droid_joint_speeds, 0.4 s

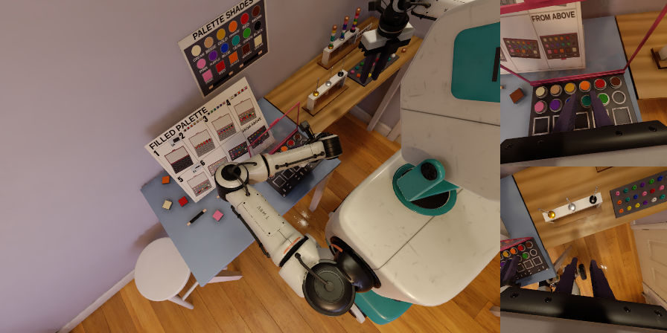R joints 119 67 -98 108 -73 104 -114, 400 -340 231, 0 1 -100, -41 -91 0, 30. L joints 86 6 -103 112 50 -94 116, 430 -18 44, 56 6 -83, 11 -99 0, 30. Torso joints 280. Base. Camera 115 289 857, 41 -16 -90, -60 -79 -13

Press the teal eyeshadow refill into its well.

[0.00, 0.00, 0.00, 0.00, 0.00, 0.00, 0.00, 0.77, -0.03, 0.10, -0.05, 0.08, -0.06, 0.02, 0.01, 0.77, 0.000, 0.000, 0.000, 0.000]
